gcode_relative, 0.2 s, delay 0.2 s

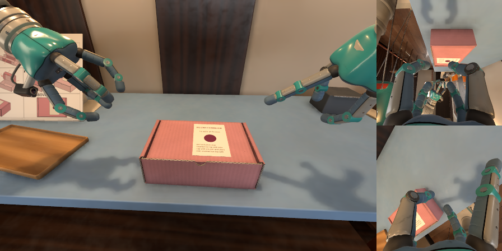R 431 -226 1010, 48 -2 -88, -88 2 -48, 29, tips 0 -21 123, 96 0 109, 0 21 123, -96 0 109. L 423 152 1019, -1 -71 -71, 73 48 -49, 50, tips 0 32 123, 32 0 124, 0 -31 123, -32 0 123. Base. Head 2 31. Camera 166 2 1128, 85 2 -52, 3 -100 0

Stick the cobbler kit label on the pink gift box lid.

M2
